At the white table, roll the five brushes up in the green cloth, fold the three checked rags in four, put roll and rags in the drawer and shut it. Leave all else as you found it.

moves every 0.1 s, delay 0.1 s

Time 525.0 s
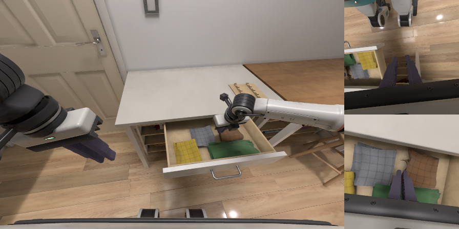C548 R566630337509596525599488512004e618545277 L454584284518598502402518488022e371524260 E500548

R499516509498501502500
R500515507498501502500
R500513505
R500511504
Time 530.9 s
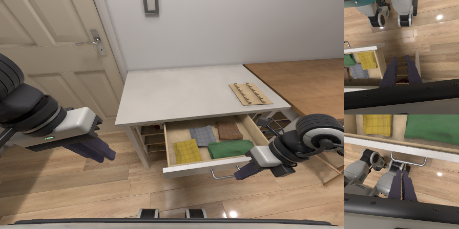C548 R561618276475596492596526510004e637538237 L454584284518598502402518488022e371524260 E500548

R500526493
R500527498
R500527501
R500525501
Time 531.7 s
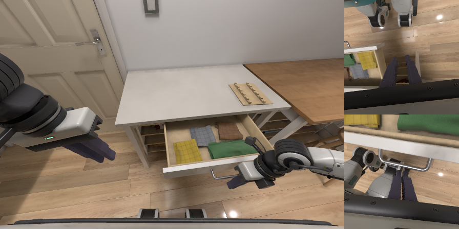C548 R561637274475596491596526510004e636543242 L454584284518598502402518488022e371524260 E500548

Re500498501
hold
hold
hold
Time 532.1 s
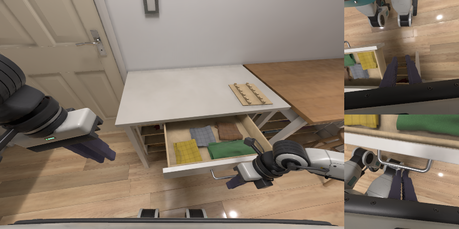C548 R561638274475596491596526510004e636543243 L454584284518598502402518488022e371524260 E500548

hold
R500501502
R500501504
R499500506
R499500507
R499501509
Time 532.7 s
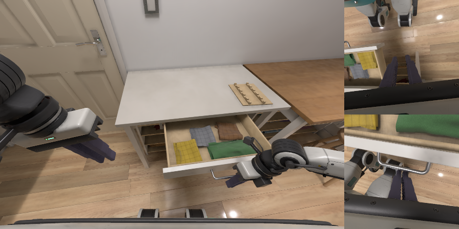C548 R561639276475596491596526510004e636544244 L454584284518598502402518488022e371524260 E500548

R499501511501500500500
R499501516
R498500522
R498500523503501500500
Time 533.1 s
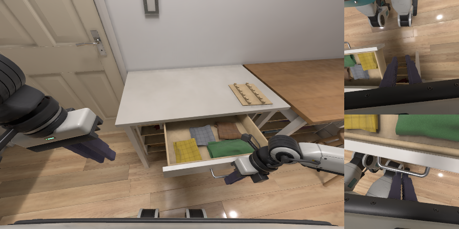C548 R561639280475596491596526511005e634545248 L454584284518598502402518488022e371524260 E500548

R497500524
R497500524503500500500
R497500525503500500500
R498500524
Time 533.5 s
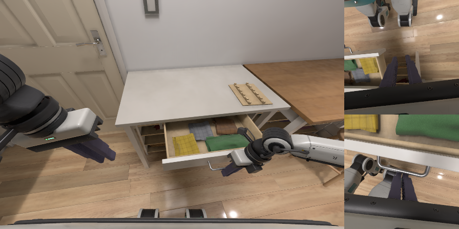C548 R560639288475597493596526511004e632546253 L454584284518598502402518488022e371524260 E500548

R498500524503501500500
R497500524
R497500524503500500500
R497500524503500501500
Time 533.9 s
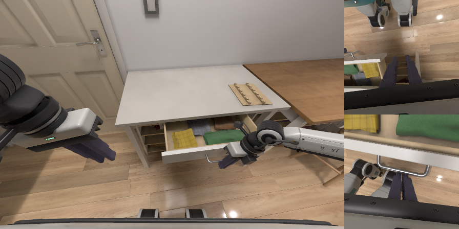C548 R559639295475597495596525511004e631547256 L454584284518598502402518488022e371524260 E500548

R497500524503501501500
R497500524503501500500e494499512
R498500524503500500500e494498512
R498500524503500500500
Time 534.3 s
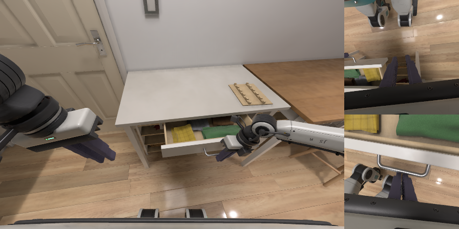C548 R558639304475597497596526512004e629547261 L454584284518598502402518488022e371524260 E500548

R497499524503501500500
R497499524503501500500
R497499525503500501500
R498499524503500501500
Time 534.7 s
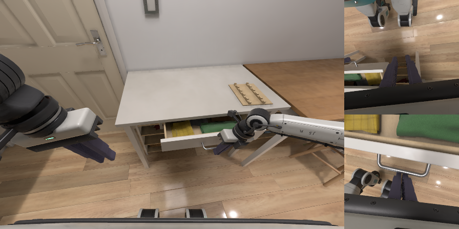C548 R557639312475597499596525512004e626547265 L454584284518598502402518488022e371524260 E500548

R497499524
R498499524503501500500
R497499524
R497499524503500500500
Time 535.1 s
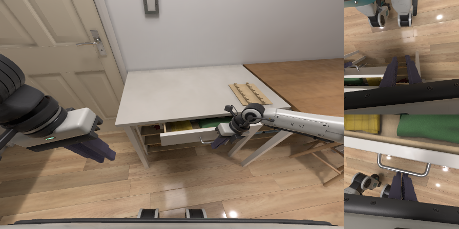C548 R556639321474597501596526513005e622549270 L454584284518598502402518488022e371524260 E500548

R498499524503500500500
R497499524503501501500
R497499524503501501500
R498499523503500500500
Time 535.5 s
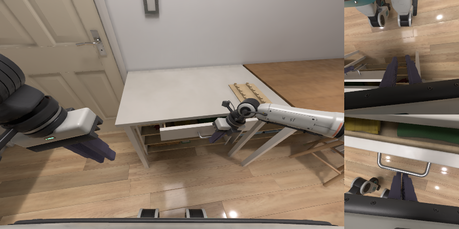C548 R555639328474596503596526514004e620549273 L454584284518598502402518488022e371524260 E500548

R498499522503500500500
R498498519503501500500
R499498515
R499498510
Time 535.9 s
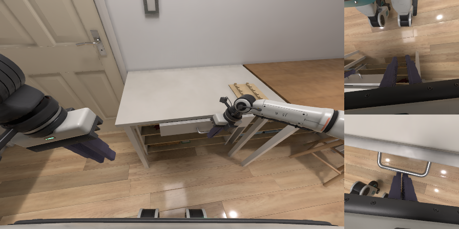C548 R554639335474596505596525514004e617550277 L454584284518598502402518488022e371524260 E500548

R500498508
hold
hold
R500498505
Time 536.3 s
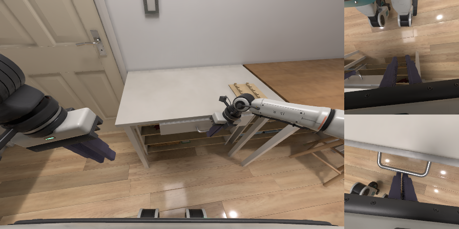C548 R554639336474596505596525514004e616550277 L454584284518598502402518488022e371524260 E500548

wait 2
R500498507
R500498508
R499498509
R499498509
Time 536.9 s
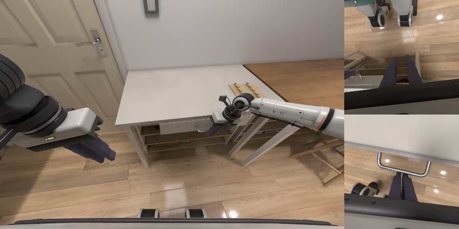C548 R554639337474596505596525514005e616550278 L454584284518598502402518488022e371524260 E500548

R499498509
R499498508
R499498508
R499498509
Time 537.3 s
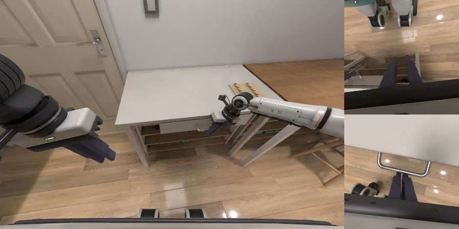C548 R553639339474596505596525514004e615551279 L454584284518598502402518488022e371524260 E500548

R499498509
R499498509
R499498509
R499498509
